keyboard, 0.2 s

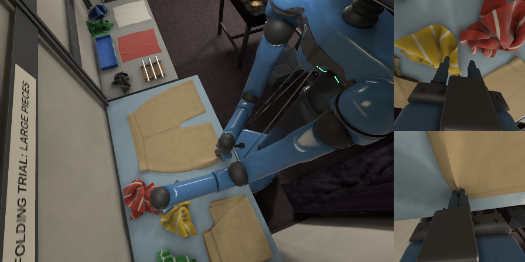R 104 1012 294, 0 100 0, -34 0 94, 6. L -187 917 41, -13 99 -4, -62 -5 78, 46. Base. Camera 1826, -4 91 41, 100 4 0

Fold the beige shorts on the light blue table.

R> w2
